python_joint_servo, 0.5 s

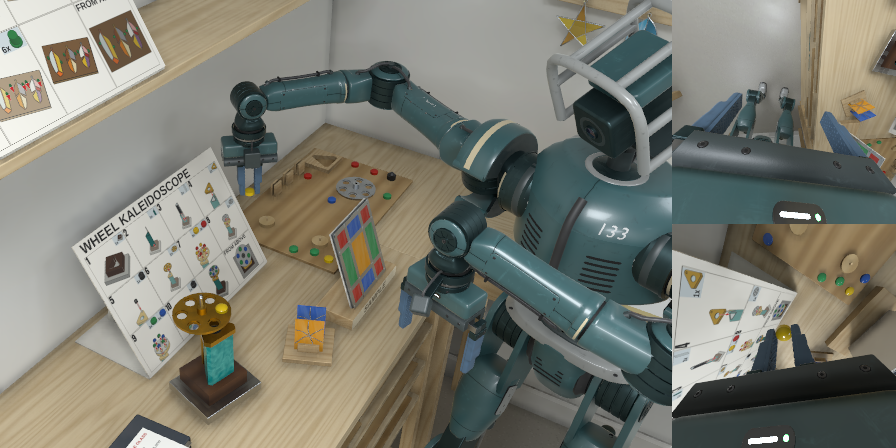R joints 73 104 -74 84 94 -90 99, 271 -654 223, 0 0 -100, -87 49 0, 21. L joints 103 8 -81 87 -77 102 -99, 415 -31 339, 0 0 -100, 0 -100 0, 110. Torso joints 453. Base. Camera 1119 415 1145, -58 -55 -60, -72 69 6
right.servo_j([1.274, 1.822, -1.292, 1.469, 1.641, -1.573, 1.735])
right.gripper.move(0.021)
left.servo_j([1.801, 0.147, -1.407, 1.522, -1.349, 1.776, -1.726])
left.gripper.move(0.110)
torso.move(0.453)
base.move(0.000, 0.000, 0.000)

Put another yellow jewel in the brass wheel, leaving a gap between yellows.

right.servo_j([1.311, 1.482, -1.114, 1.404, 1.515, -1.763, 1.989])
right.gripper.move(0.015)
